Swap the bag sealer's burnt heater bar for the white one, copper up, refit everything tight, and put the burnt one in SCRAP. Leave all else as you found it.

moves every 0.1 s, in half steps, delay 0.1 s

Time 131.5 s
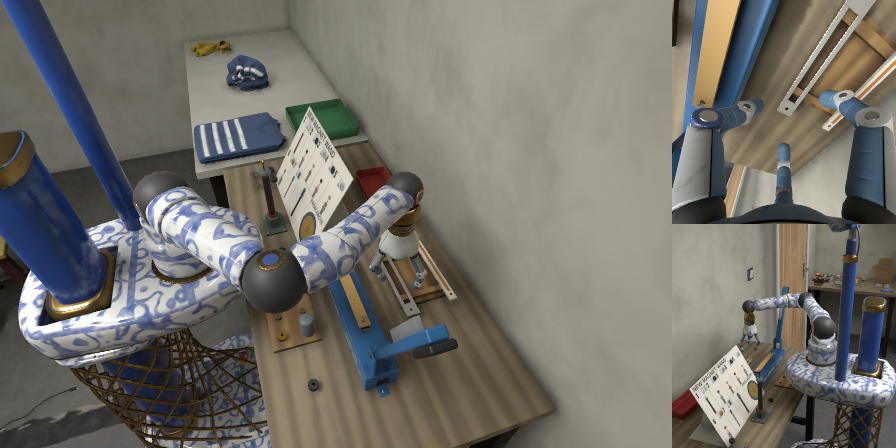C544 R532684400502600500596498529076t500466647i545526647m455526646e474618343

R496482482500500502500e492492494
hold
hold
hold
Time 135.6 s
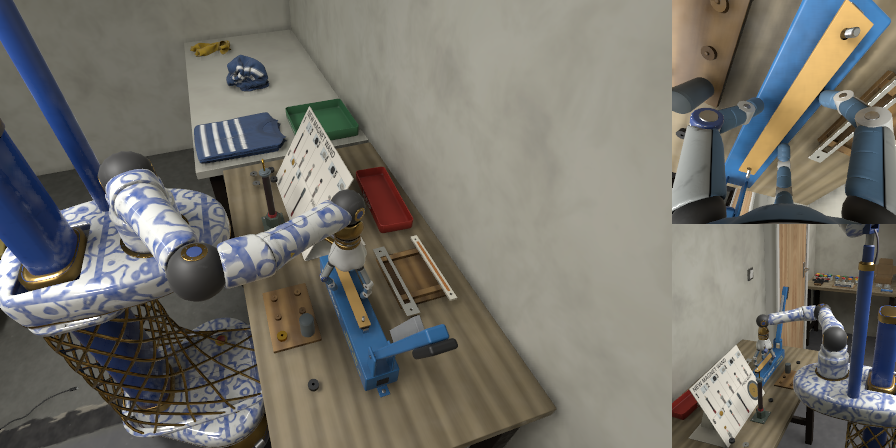C544 R503699405499600500596501529076t500466647i545526647m455526646e441625354

hold
Rt500504501i494496500m506497500
Rm505497500
Rt500504501
Rt500506500i495497500m504497500
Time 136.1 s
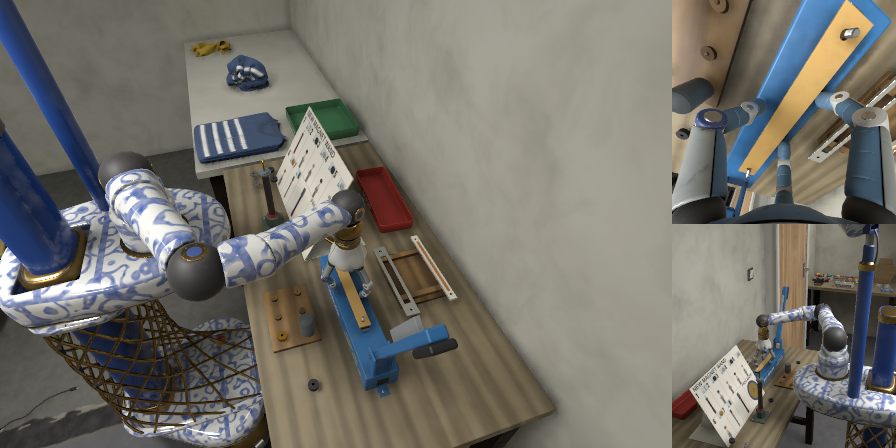C544 R503699405499600500596501529067t500469647i541523647m459524646e441625354

Rt500506500i496498501m504498501
Rt500507499i496498500m504498500
Rt500506499i496498500m504498500
Ri495497500m504497500
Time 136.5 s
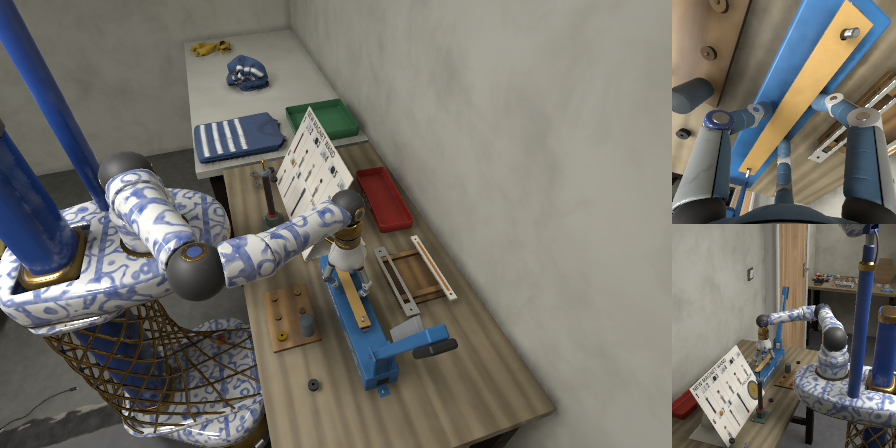C544 R503699405499600500596501529057t500476647i536521647m463522647e441625354

Rm504498501
Ri496497500m503498501
Rt500502500i496496500m503497501
Rm504496500
Rt500503500
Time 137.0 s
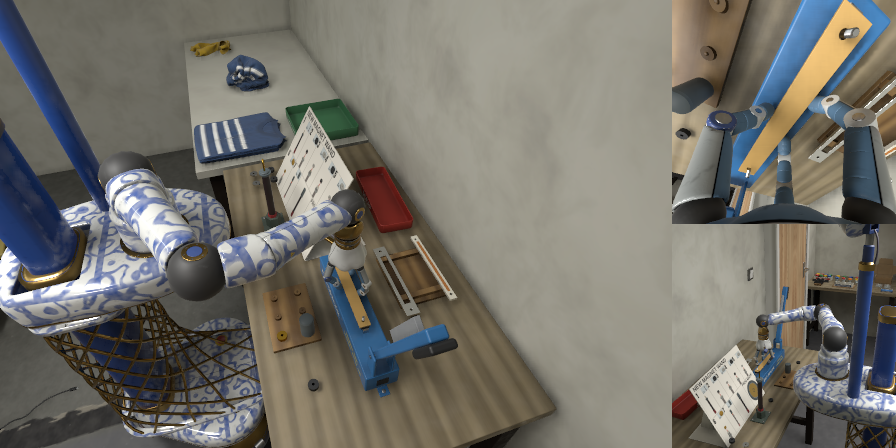C544 R503699405499600500596501529050t500478647i533519648m466520648e441625354

Rt500503499m502497500
Rt500504498i498497499
R500496500
R500492500500500498500
R500486500498500499500
R498482500
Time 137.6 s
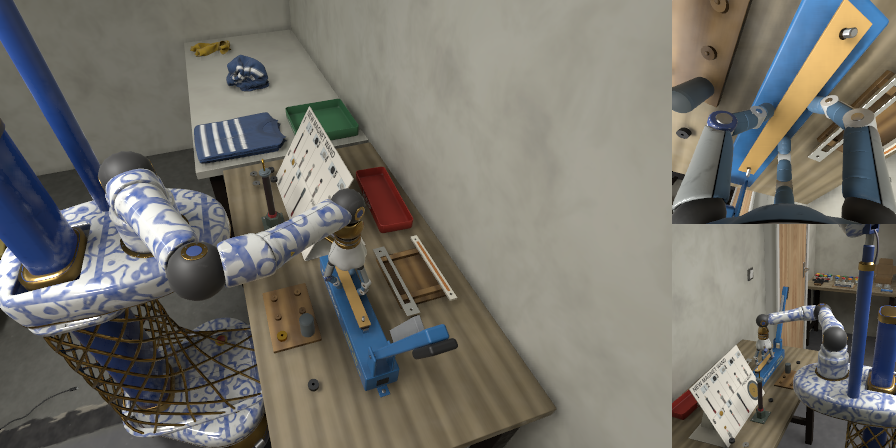C544 R503698405500600500596500529049t500479647i532519647m467520648e441624354

R500478500498500499500
R500476500
R500478500
R500482500
